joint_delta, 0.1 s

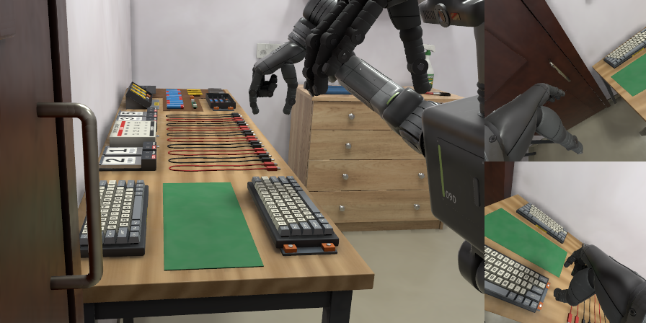R joints 145 59 -87 120 94 -96 65, 441 -226 192, -1 0 -100, 100 -6 -1, 32, tips 15 15 124, 15 79 126, 6 44 74, -10 40 66, -21 39 59. L joints 153 55 -83 92 97 -106 39, 462 298 320, 0 0 -100, -100 0 0, 96, tips 15 12 123, 21 -106 124, 4 -106 125, -13 -107 122, -28 -104 102. Torso joints 128. Base. Camera 678 793 387, -17 -94 -29, -99 16 4

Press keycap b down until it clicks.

R500509503489495497478499t500500500i500500500m500500500r500500500l500500500 B500500500
